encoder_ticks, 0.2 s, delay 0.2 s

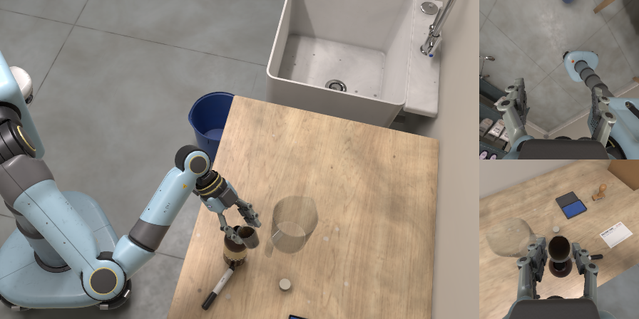R joints 13 58 116 17 -109 76, 431 -589 1089, 26 -66 -70, -94 -34 -2, 46. L joints 18 147 130 -33 73 -159, 268 331 1287, 0 0 -100, 0 -100 0, 104. Torso joints 497. Camera 80 -999 2307, 31 41 -85, 85 -53 5
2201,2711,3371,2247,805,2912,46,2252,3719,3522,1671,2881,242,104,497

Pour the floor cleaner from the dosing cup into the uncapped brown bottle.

2176,2674,3397,2131,811,2894,41,2253,3718,3522,1671,2881,243,104,497
